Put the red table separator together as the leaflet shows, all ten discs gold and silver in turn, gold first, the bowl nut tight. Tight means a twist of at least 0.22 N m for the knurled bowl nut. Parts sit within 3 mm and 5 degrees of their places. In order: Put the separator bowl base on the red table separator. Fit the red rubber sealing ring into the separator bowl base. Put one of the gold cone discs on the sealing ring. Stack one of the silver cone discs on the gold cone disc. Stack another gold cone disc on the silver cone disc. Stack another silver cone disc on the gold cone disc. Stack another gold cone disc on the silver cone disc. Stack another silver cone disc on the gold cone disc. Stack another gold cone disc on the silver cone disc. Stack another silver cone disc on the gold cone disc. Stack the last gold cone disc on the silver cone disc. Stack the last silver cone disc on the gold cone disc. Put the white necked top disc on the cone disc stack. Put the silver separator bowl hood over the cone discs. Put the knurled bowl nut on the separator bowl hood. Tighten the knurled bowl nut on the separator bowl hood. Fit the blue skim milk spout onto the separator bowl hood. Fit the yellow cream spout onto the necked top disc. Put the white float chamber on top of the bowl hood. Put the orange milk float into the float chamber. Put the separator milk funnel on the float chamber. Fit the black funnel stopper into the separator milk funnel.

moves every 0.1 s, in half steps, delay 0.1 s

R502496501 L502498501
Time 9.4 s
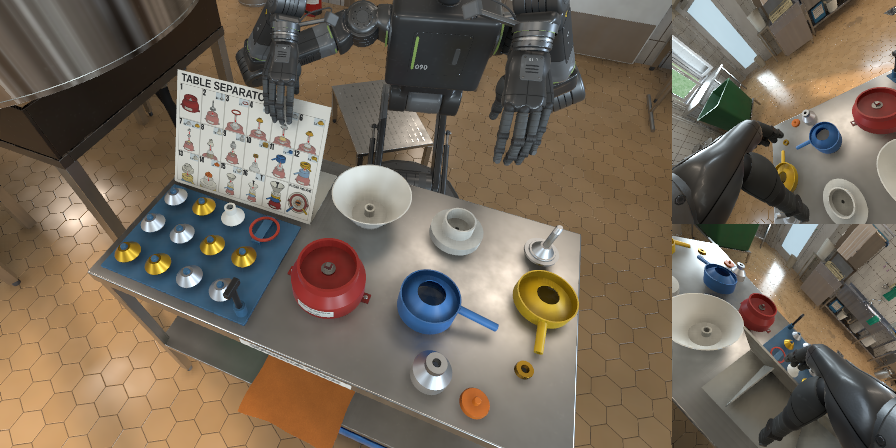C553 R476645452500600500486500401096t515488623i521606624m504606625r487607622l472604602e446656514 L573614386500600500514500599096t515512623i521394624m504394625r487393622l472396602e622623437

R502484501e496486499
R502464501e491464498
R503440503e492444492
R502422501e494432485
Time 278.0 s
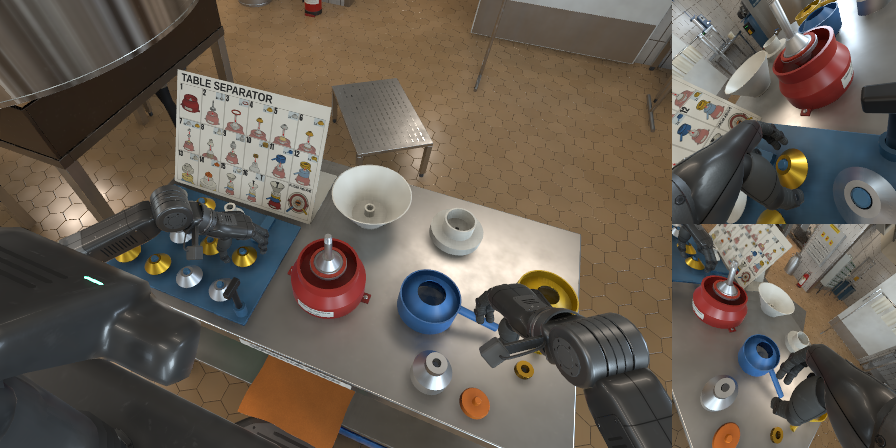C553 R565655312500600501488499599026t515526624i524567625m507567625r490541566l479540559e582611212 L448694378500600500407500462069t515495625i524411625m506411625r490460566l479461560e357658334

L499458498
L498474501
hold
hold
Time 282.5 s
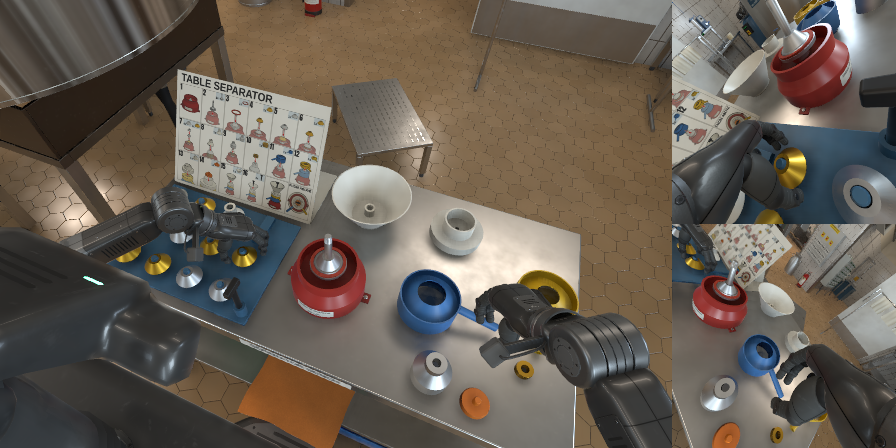C553 R565655312500600501488499599026t515526624i524567625m507567625r490541566l479540559e582611212 L448697378500600500407500463065t515493625i524413626m506413626r490460566l479461560e357658334

Lt500497500i500504500m500504500
Lt500497500i500504500
Lt500497500
Lm500502500l500500499
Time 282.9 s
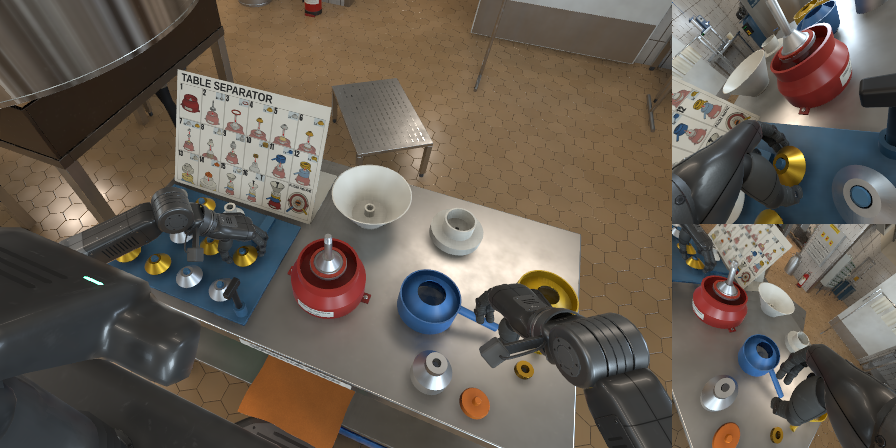C553 R565655312500600501488499599026t515526624i524567625m507567625r490541566l479540559e582611212 L448697377500600500407500463057t515490625i524418626m506418626r490460566l479461560e357658334

Lt500498500i500501500r500500498l500500498
Lt500503500i500496500m500496500r499500500l501500500
Lt500506500i500492500m500492500r500500501l500500501
hold
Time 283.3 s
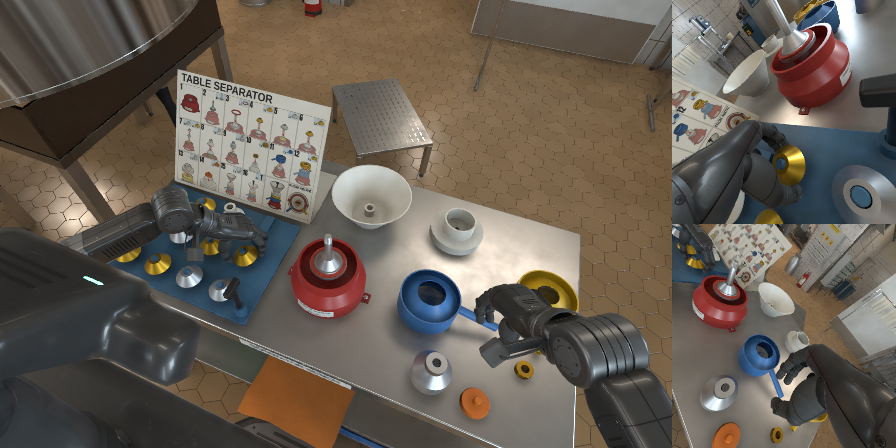C553 R565655312500600501488499599026t515526624i524567625m507567625r490541566l479540559e582611212 L448697377500600500407500463056t515489625i524418626m506419626r490460565l479461558e357658334

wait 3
Lt500498500i500502500m500503500
L500500500t500496500i500504500m500505500
Lm500505500
Lt500496500i500504500m500504500
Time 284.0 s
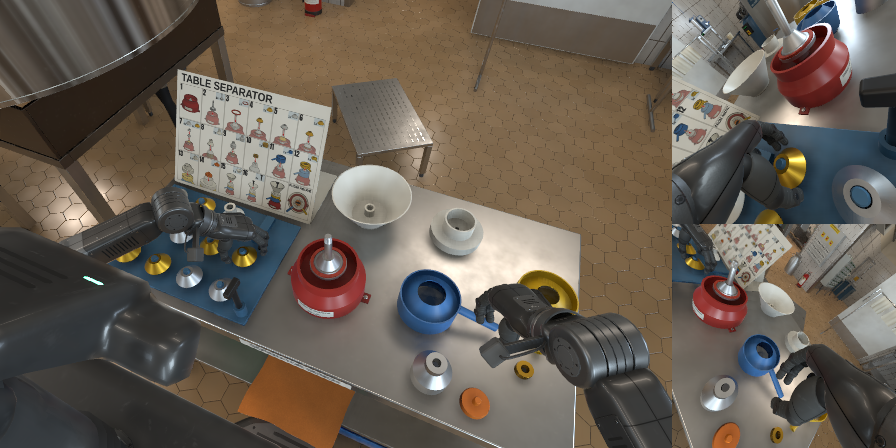C553 R565655312500600501488499599026t515526624i524567625m507567625r490541566l479540559e582611212 L448697378500600500407500463064t515493625i524413626m506414626r490460566l478461560e357658334

Li500504500
Lt500501500i499500500
Lt500498500i500501500m500502499r500500499l501500499
Lt500499500i500502500m500501500r499500500l501500500
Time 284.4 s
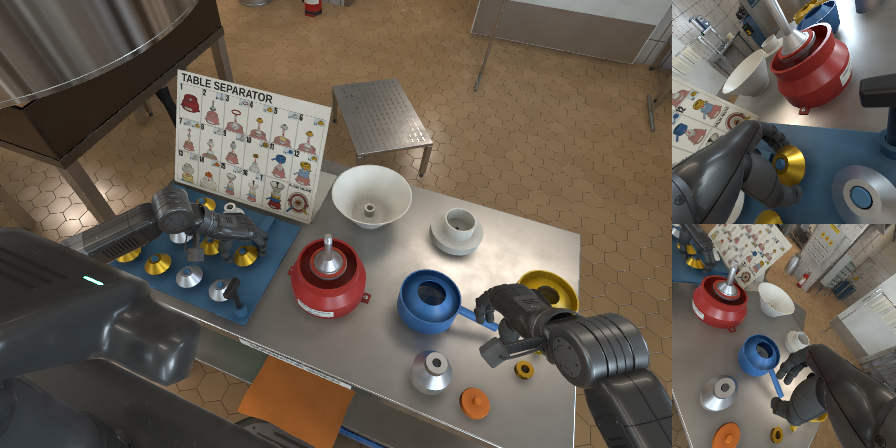C553 R565655312500600501488499599026t515526624i524567625m507567625r490541566l479540559e582611212 L448697377500600500407500463057t515490625i524417626m506418626r490460566l478461560e357658334

Lt500498500i500501500m500502500
Lt500498500i500501500m500501500r500500498l500500499
Lm500499500r501500500l500500501
Lr500500501l500500501
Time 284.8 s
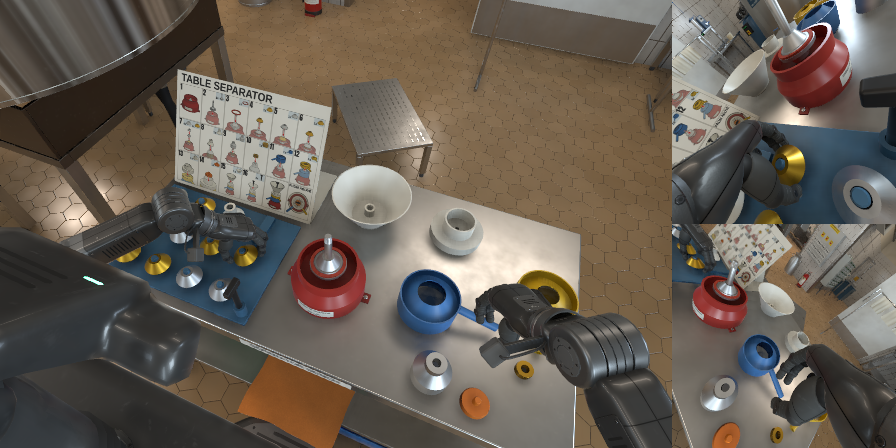C553 R565655312500600501488499599026t515526624i524567625m507567625r490541566l479540559e582611212 L448697377500600500407500463054t515489625i524418626m506420625r490460566l479461559e357658334

Lr500500501l500500501
hold
hold
Lt500506500i500494500m500494500
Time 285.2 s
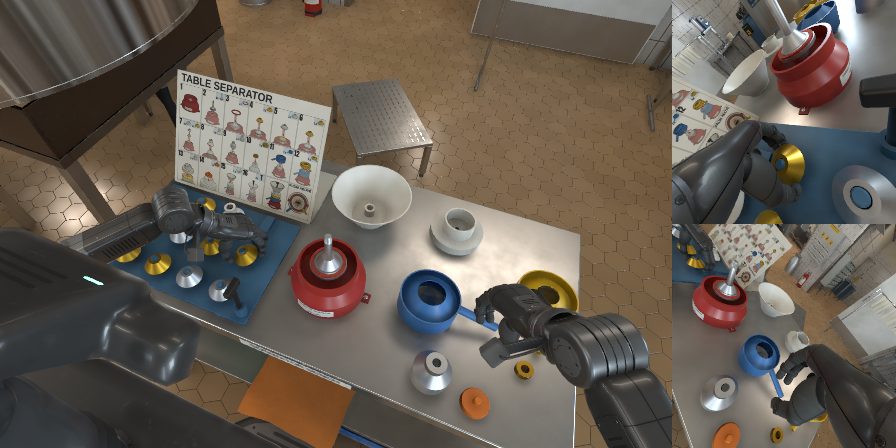C553 R565655312500600501488499599026t515526624i524567625m507567625r490541566l479540559e582611212 L448697377500600500407500463054t515488625i524418626m506419625r490460566l479461560e357658334

Lt500507500i500493500m500492500
Lm500494500
hold
hold
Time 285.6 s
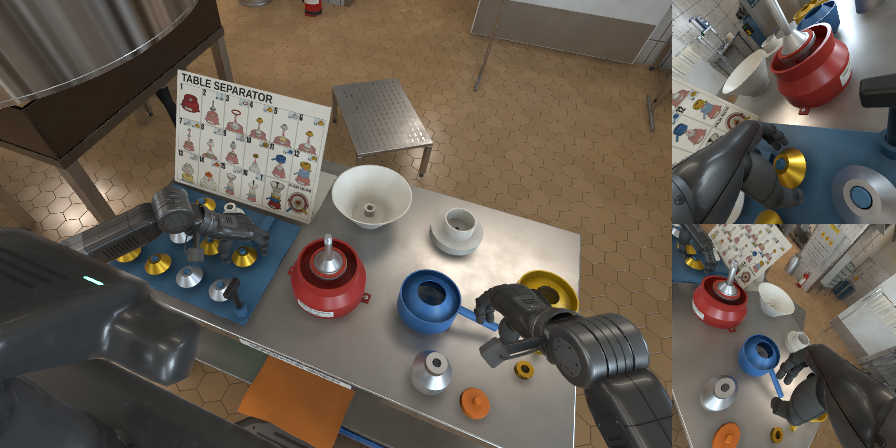C553 R565655312500600501488499599026t515526624i524567625m507567625r490541566l479540559e582611212 L448697377500600500407500463068t515494625i524412626m506411626r490460566l479461560e357658334

hold
L498478501
L498456501
L498450501
L499458498
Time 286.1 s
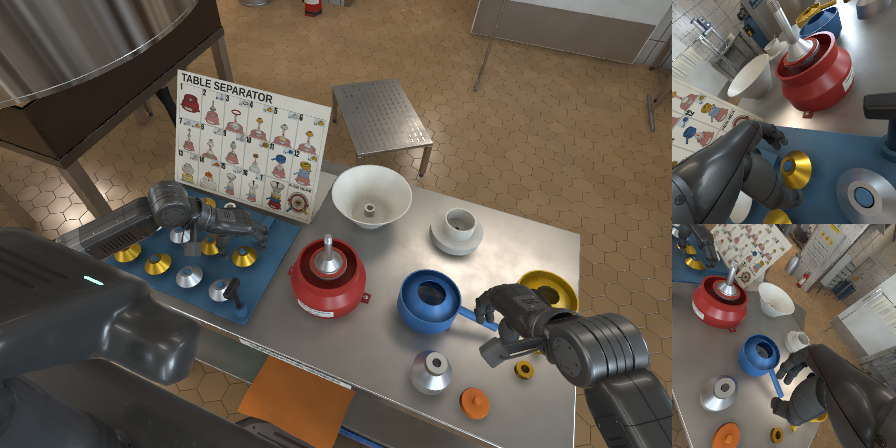C553 R565655312500600501488499599026t515526624i524567625m507567625r490541566l479540559e582611212 L448692378500600500407500463068t515495625i524412626m506411626r490460566l479461560e357657335

L498474501
hold
hold
hold
L500512500
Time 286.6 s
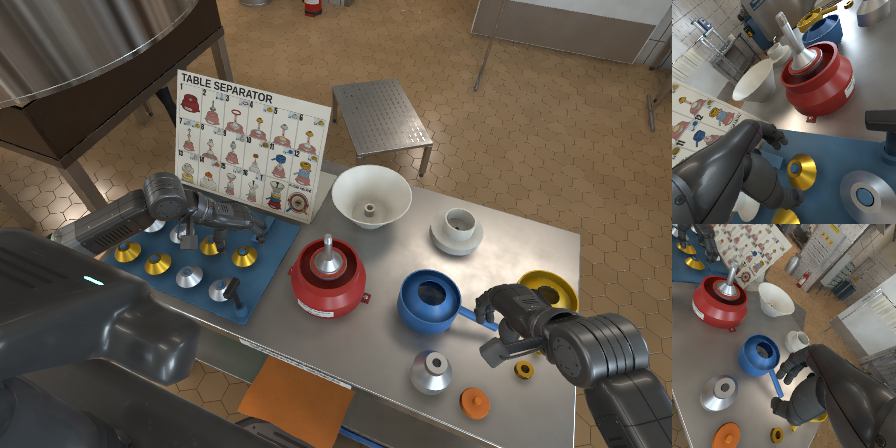C553 R565655312500600501488499599026t515526624i524567625m507567625r490541566l479540559e582611212 L448687378500600500407500463068t515495625i524412626m506411626r490460566l479461560e357655336

L500524500500498500500
L500534500
L498536501
L500532500
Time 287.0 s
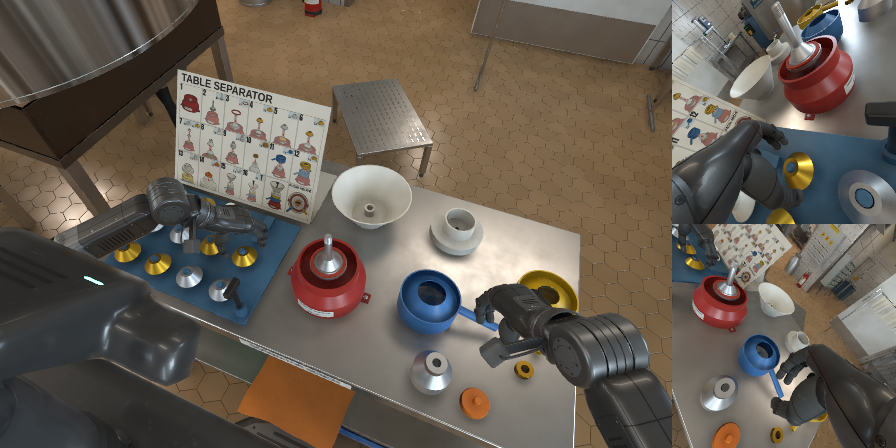C553 R565655312500600501488499599026t515526624i524567625m507567625r490541566l479540559e582611212 L448692378500600500407500462068t515495625i524412626m506411626r490460566l479461560e357656335

L500524500
L500514500
hold
hold
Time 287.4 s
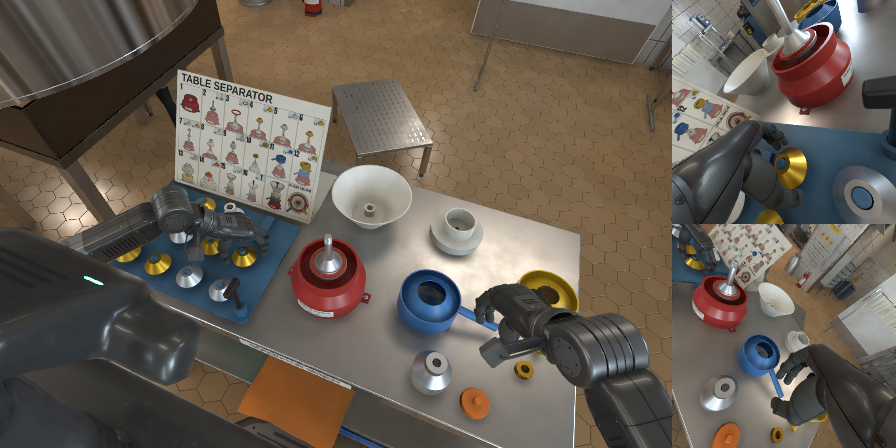C553 R565655312500600501488499599026t515526624i524567625m507567625r490541566l479540559e582611212 L448697378500600500407500463068t515495625i524412626m506411626r490460566l479461560e357658334

hold
L497498499t500496500i500504500m500505500
hold
Li500504500m500505500
L500498500t500497500i500504500m500504500
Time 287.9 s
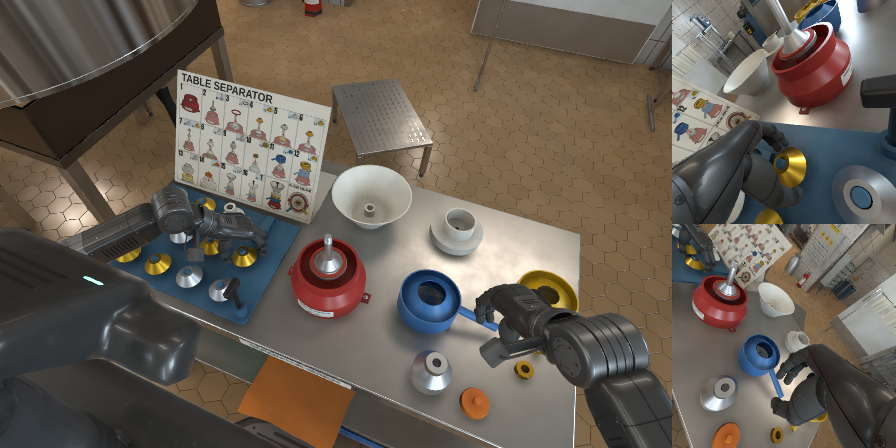C553 R565655312500600501488499599026t515526624i524567625m507567625r490541566l479540559e582611212 L448697378500600500407500463061t515492625i524415626m506416626r490460566l479461560e357658334

Lt500497500
Lt499500500i500500499m500501500
Lt500498500i500501500m500502500r500500499l500500499
Lt500499500m500500499r499500500
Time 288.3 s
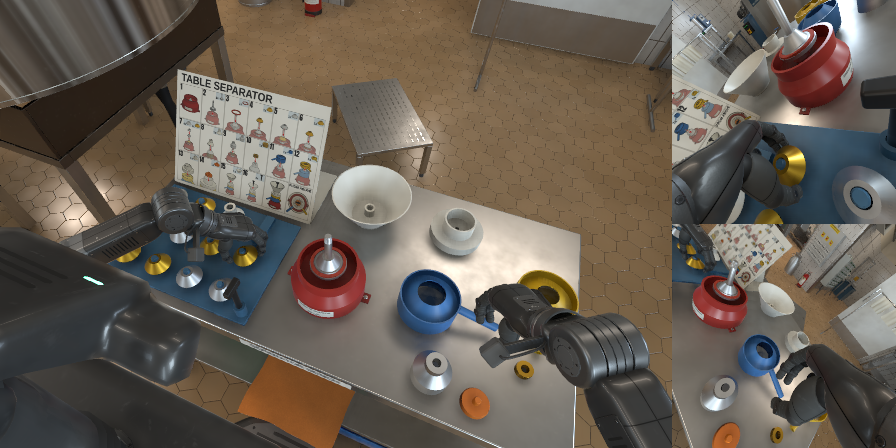C553 R565655312500600501488499599026t515526624i524567625m507567625r490541566l479540559e582611212 L448697378500600500407500463057t515490625i524418625m506419626r490460566l479461560e357658334

Lt500498499i500502500m500501499r500500499
Lt500499500i500501500m500499500r500500501l501500500
Lt500499500i500499500
Li500499500
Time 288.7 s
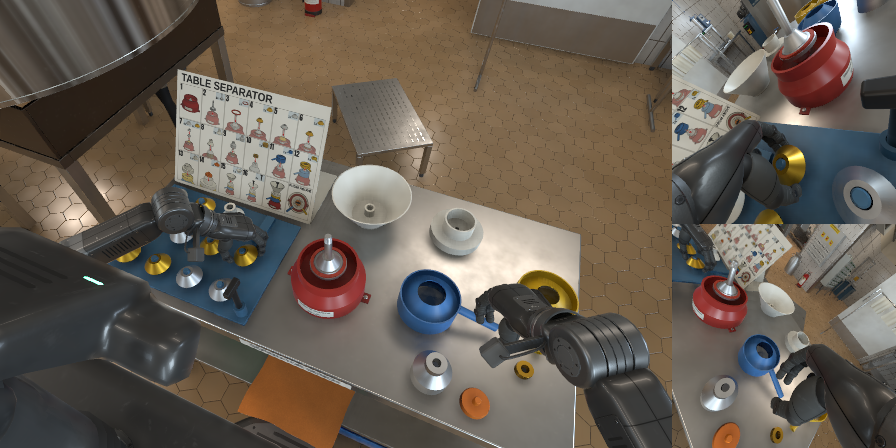C553 R565655312500600501488499599026t515526624i524567625m507567625r490541566l479540559e582611212 L448697378500600500407500463054t515488624i524419625m506419625r490460565l478461559e357658334

hold
hold
Lt500505500i500494500m500494500
Lt500507500i500493500m500492500
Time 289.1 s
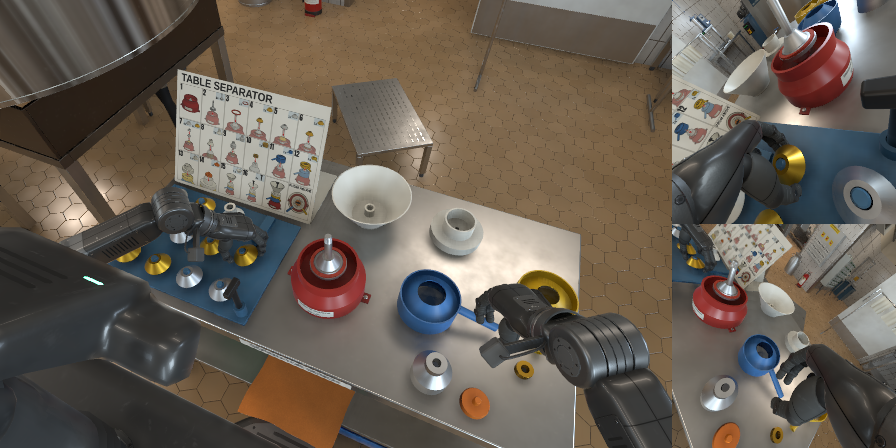C553 R565655312500600501488499599026t515526624i524567625m507567625r490541566l479540559e582611212 L448697378500600500407500463055t515488624i524418625m506418625r490460566l479461559e357658334

Lm500494500
hold
hold
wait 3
L498478501
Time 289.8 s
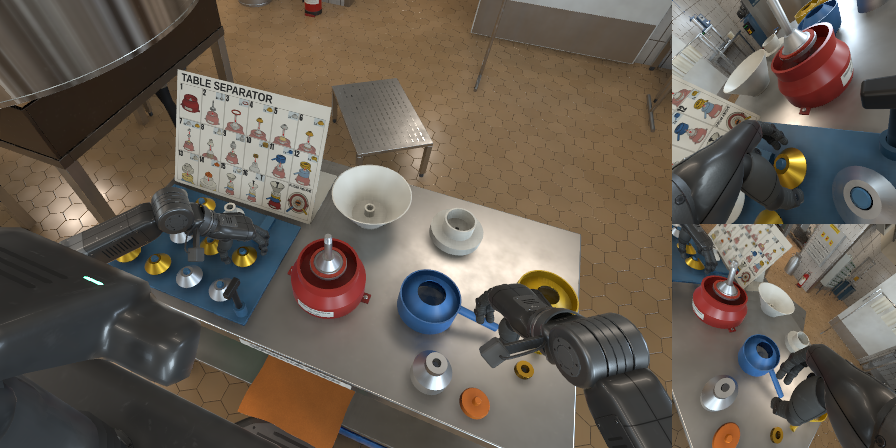C553 R565655312500600501488499599026t515526624i524567625m507567625r490541566l479540559e582611212 L448697378500600500407500463068t515495624i524412625m506411625r490460566l479461559e357658334

L498458501
L500450500
L500458500
L498472501
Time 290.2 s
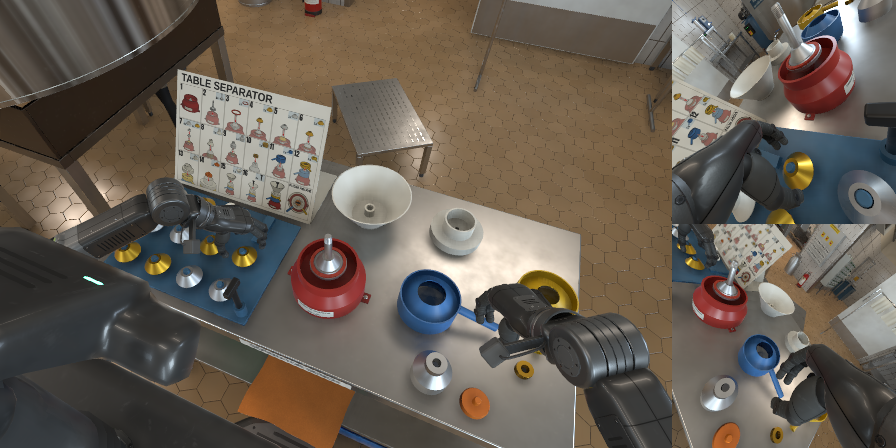C553 R565655312500600501488499599026t515526624i524567625m507567625r490541566l479540559e582611212 L448689377500600500407500463068t515495624i524412625m506411625r490460566l479461559e357656335

L498490501
hold
hold
hold
L500512500
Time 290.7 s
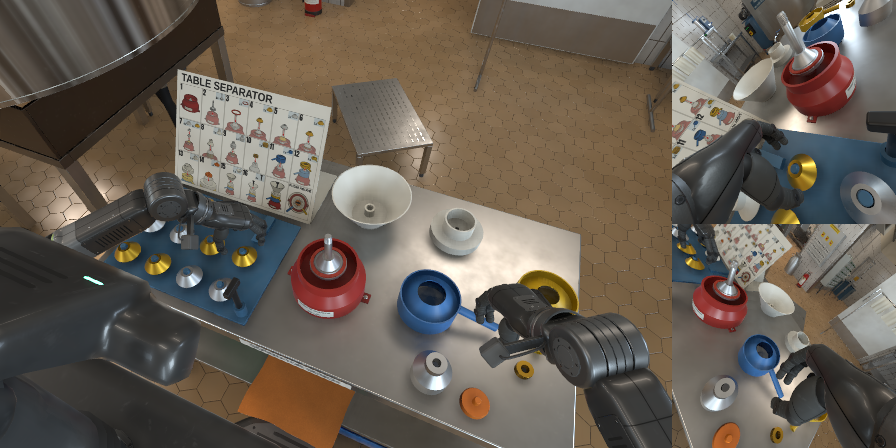C553 R565655312500600501488499599026t515526624i524567625m507567625r490541566l479540559e582611212 L448687378500600500407500462068t515495624i524412625m506411625r490460566l479461559e357655336

L500524500
L499534498
L497536499
L499532498
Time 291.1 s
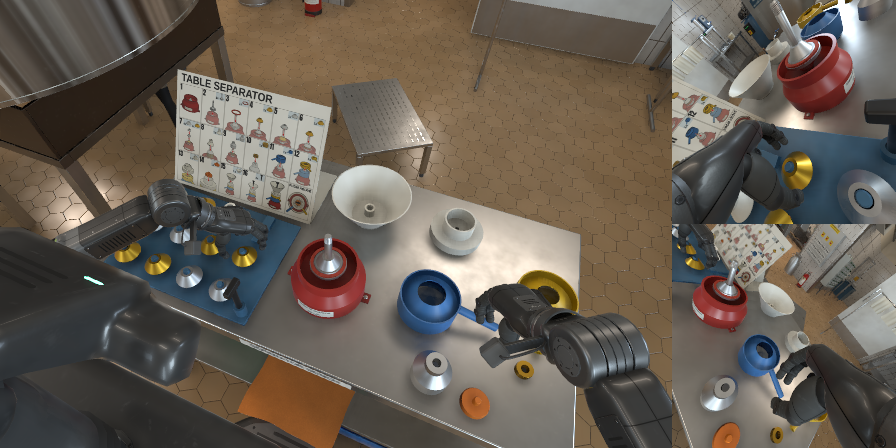C553 R565655312500600501488499599026t515526624i524567625m507567625r490541566l479540559e582611212 L448693378500600500407500463068t515495624i524412625m506411625r490460566l479461559e357656335

L500524500
L500514500
hold
hold
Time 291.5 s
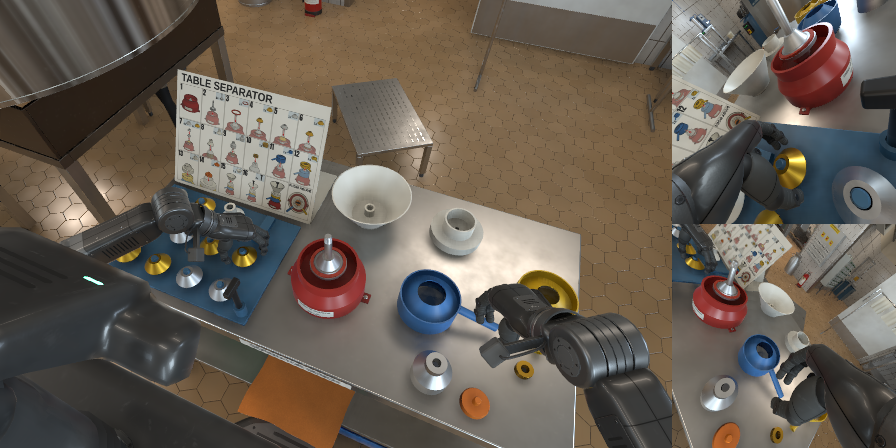C553 R565655312500600501488499599026t515526624i524567625m507567625r490541566l479540559e582611212 L448697377500600500407500463068t515495624i524412625m506411625r490460566l479461559e357658334

hold
L498498501t500495500i500505500m500505500
hold
Lt500495500i500505500m500505500
Lt500499500i500501500m500501500
Lt500497500i500501500m500501500r500500498l500500499
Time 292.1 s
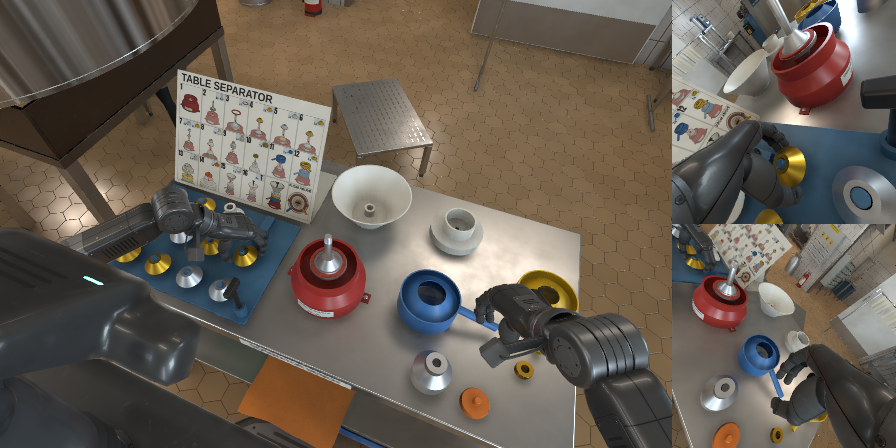C553 R565655312500600501488499599026t515526624i524567625m507567625r490541566l479540559e582611212 L448697378500600500407500463058t515490624i524417625m506417625r490460566l479461559e357658334

Lt500499500i500502500m500502500r500500499l500500501
Lt500498500l500499500
Lt500498500i500502500m500502500r500500499l500500499
Lr500500501l500501500
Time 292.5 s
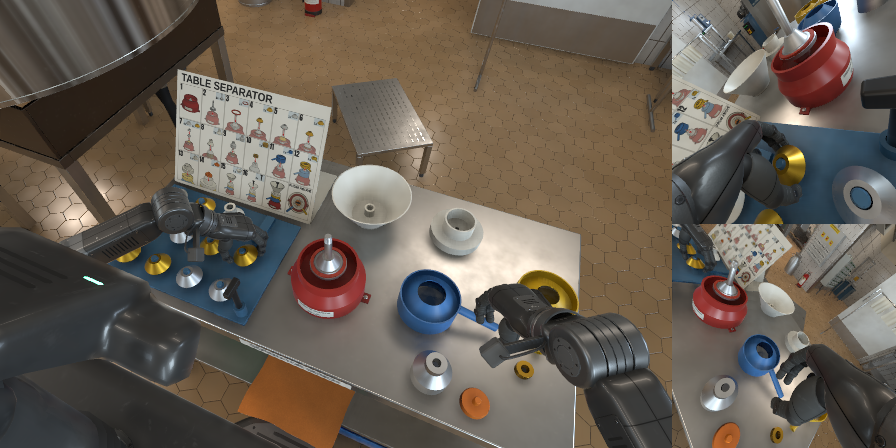C553 R565655312500600501488499599026t515526624i524567625m507567625r490541566l479540559e582611212 L448697378500600500407500463056t515489624i524418625m506418625r490460565l479461560e357658334

Lt500499500i500499500l500501501
Li500499500
hold
hold
Lt500506500i500495500m500494500
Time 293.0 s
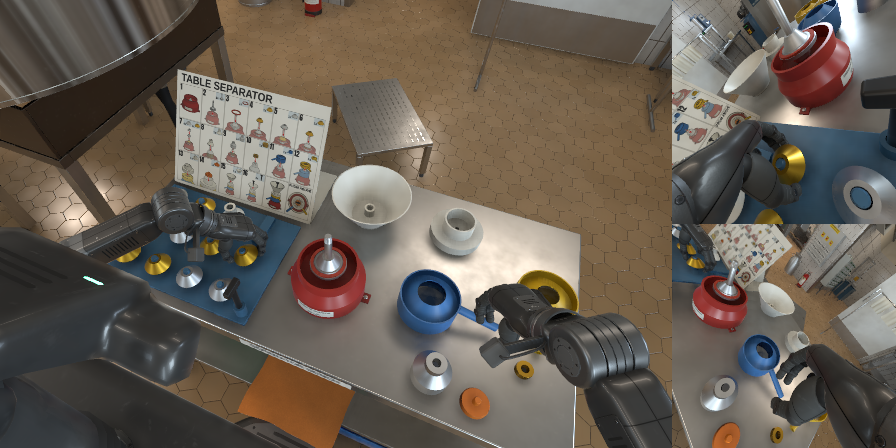C553 R565655312500600501488499599026t515526624i524567625m507567625r490541566l479540559e582611212 L448697378500600500407500463054t515488625i524418625m506419625r490460566l478461560e357658334

Lt500508500i500493500m500492500
hold
hold
hold
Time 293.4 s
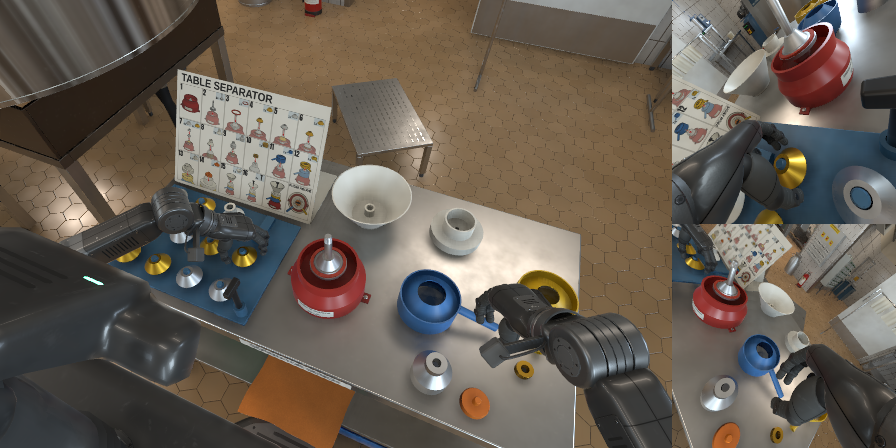C553 R565655312500600501488499599026t515526624i524567625m507567625r490541566l479540559e582611212 L448697378500600500407500463069t515495625i524412625m506411625r490460566l478461560e357658334

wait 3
L498478501
L500458500
L500450500
L499458498
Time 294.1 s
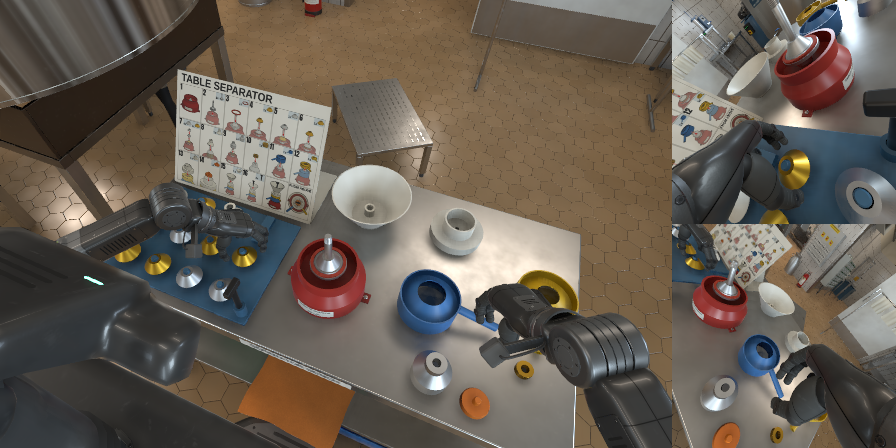C553 R565655312500600501488499599026t515526624i524567625m507567625r490541566l479540559e582611212 L448694378500600500407500462069t515495625i524412625m506411625r490460566l478461560e357657335

L498474501
hold
L498498501
hold
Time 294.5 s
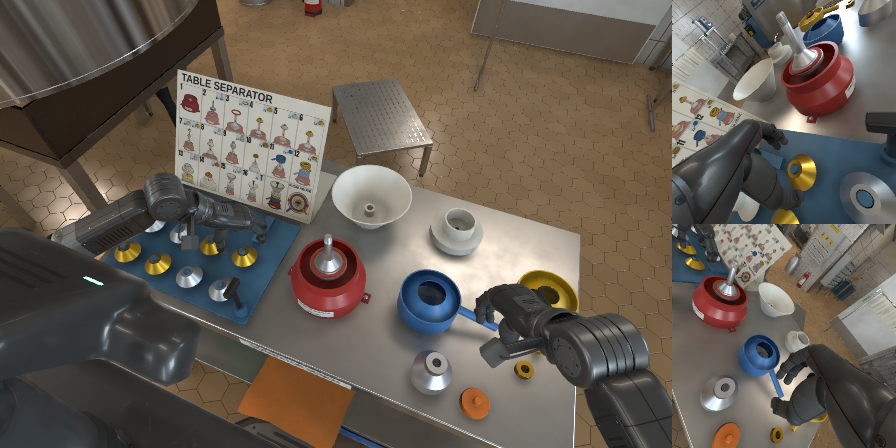C553 R565655312500600501488499599026t515526624i524567625m507567625r490541566l479540559e582611212 L448687378500600500407500462069t515495625i524412625m506411625r490460566l478461560e357655336

L500500500
L500510500
L500524500
L498534501
L498536501
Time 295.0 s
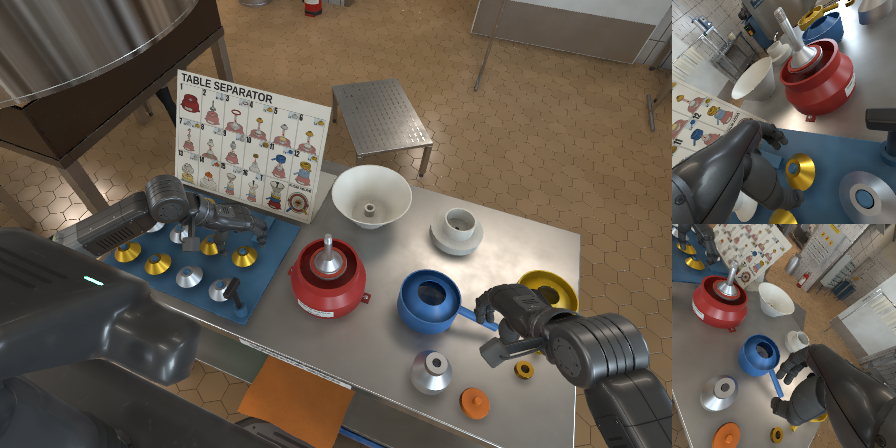C553 R565655312500600501488499599026t515526624i524567625m507567625r490541566l479540559e582611212 L448690378500600500407500463069t515495625i524412625m506411625r490460566l478461560e357656336

L499530498
L499524498
L498514501
hold
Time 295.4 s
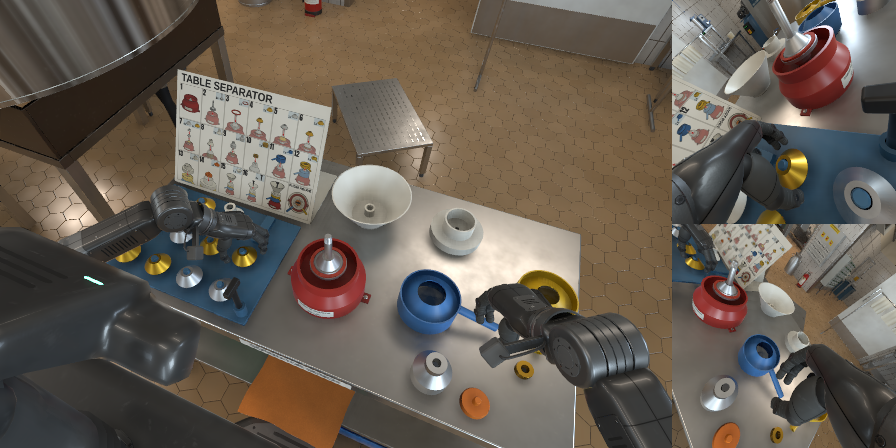C553 R565655312500600501488499599026t515526624i524567625m507567625r490541566l479540559e582611212 L448696377500600500407500463069t515495625i524412625m506411625r490460566l478461560e357658334

L500498500
hold
Lt500497500i500503500m500503500
L500500500t500495500i500505500m500505500
Li500505500m500505500
Lt500496500i500504500m500505500
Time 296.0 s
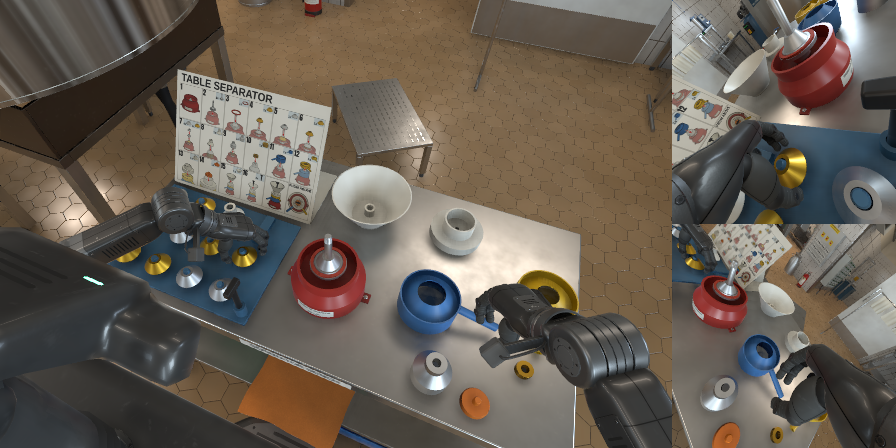C553 R565655312500600501488499599026t515526624i524567625m507567625r490541566l479540559e582611212 L448697378500600500407500463062t515492625i524415625m506415625r490460566l478461560e357658334

Lt500499500i500501500m500501500
Lt500497500i500501500m500501500r500500498l501499498
Lt500499500i500501500m500501500r500500499l501500500
Lt500498500i500502500m500502500l501500500
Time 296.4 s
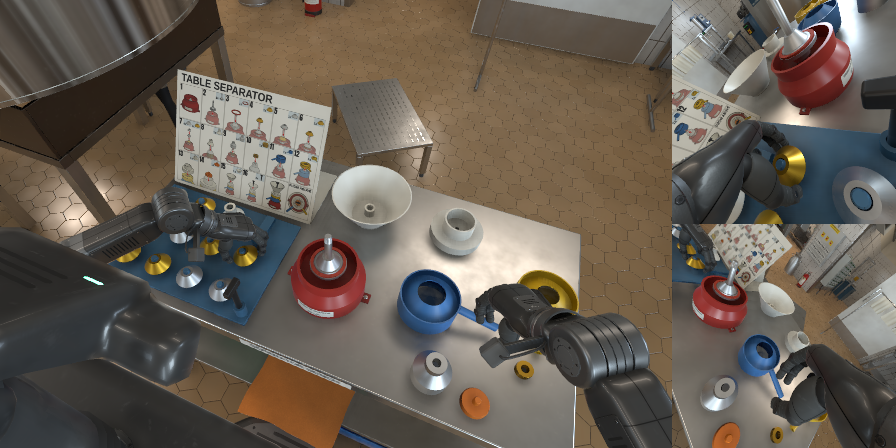C553 R565655312500600501488499599026t515526624i524567625m507567625r490541566l479540559e582611212 L448697378500600500407500463057t515489625i524418625m506418625r490460565l479461559e357658334

Lt500498500i500502500m500502500r500500499l500500499
Li500501500r500500501l500499500
Li500499500m500499500l500500501
Li500499500m500499500l500500501
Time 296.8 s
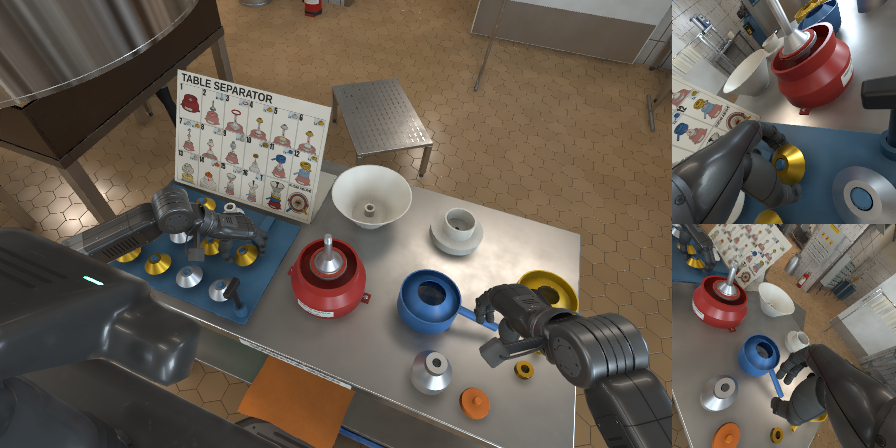C553 R565655312500600501488499599026t515526624i524567625m507567625r490541566l479540559e582611212 L448697378500600500407500463053t515488625i524419625m506420626r490460565l479461559e357658334

hold
hold
Lt500506500i500494500m500494500
Lt500508500i500493500m500492500
Li500494500m500494500
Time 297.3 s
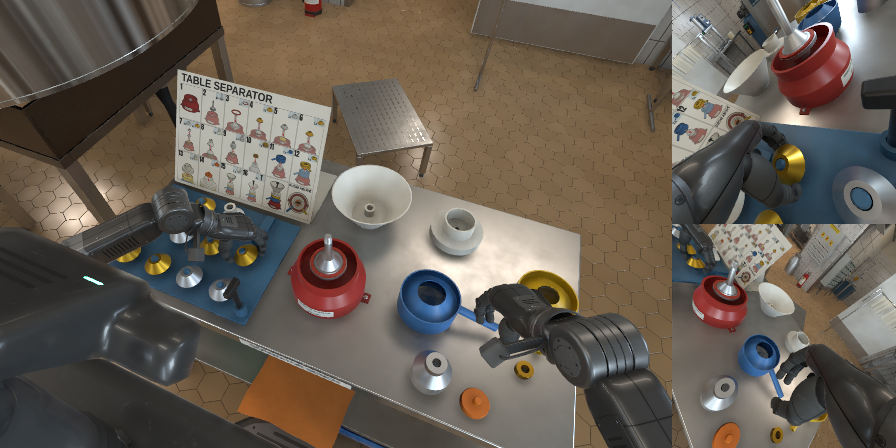C553 R565655312500600501488499599026t515526624i524567625m507567625r490541566l479540559e582611212 L448697378500600500407500463054t515488625i524418625m506418625r490460566l479461560e357658334

hold
hold
hold
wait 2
L500478500
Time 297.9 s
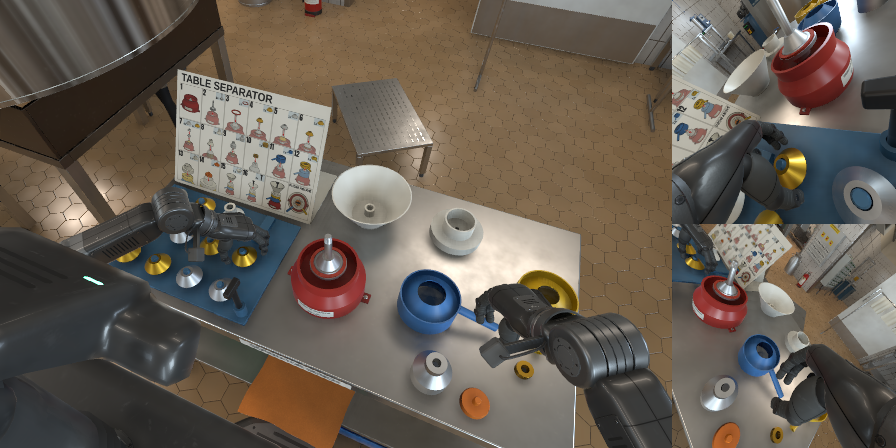C553 R565655312500600501488499599026t515526624i524567625m507567625r490541566l479540559e582611212 L448697378500600500407500463069t515495625i524411625m506411626r490460566l479461560e357658334

L500456500
L498450501
L497458499
L498474501
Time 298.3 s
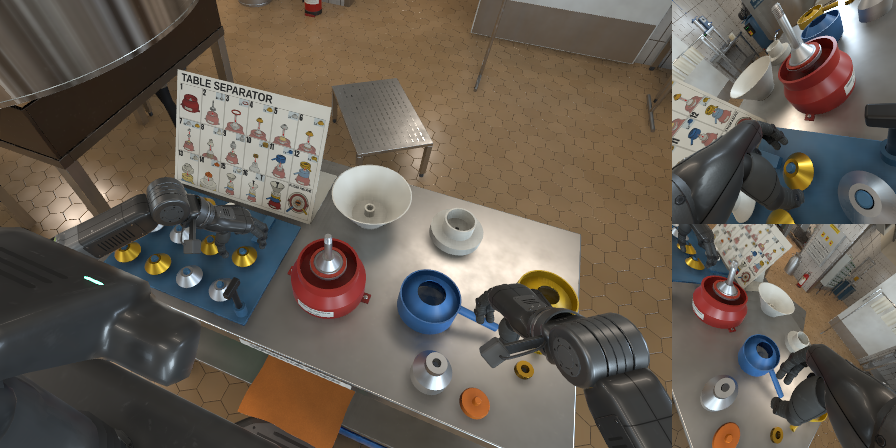C553 R565655312500600501488499599026t515526624i524567625m507567625r490541566l479540559e582611212 L448690378500600500407500463069t515495625i524411625m506411626r490460566l479461560e357656336

L498490501
hold
hold
L500512500
L500526500
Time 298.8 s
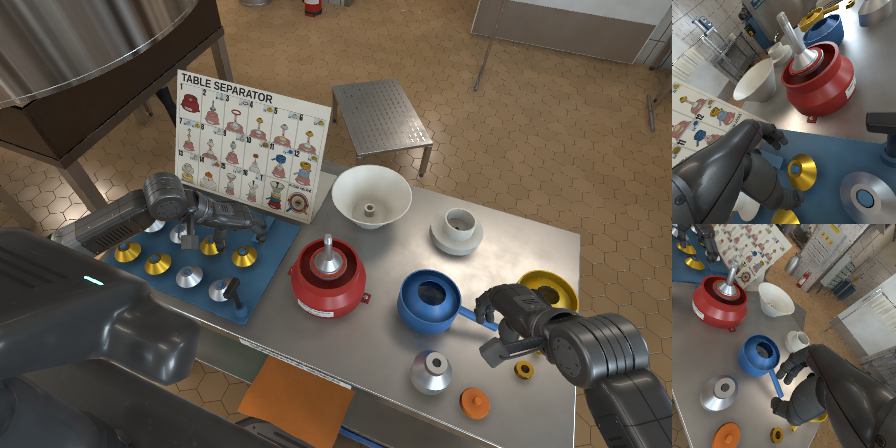C553 R565655312500600501488499599026t515526624i524567625m507567625r490541566l479540559e582611212 L448687378500600500407500462069t515495625i524411625m506411626r490460566l479461560e357655336

L498534501
L498534501
L499532498
L499526498
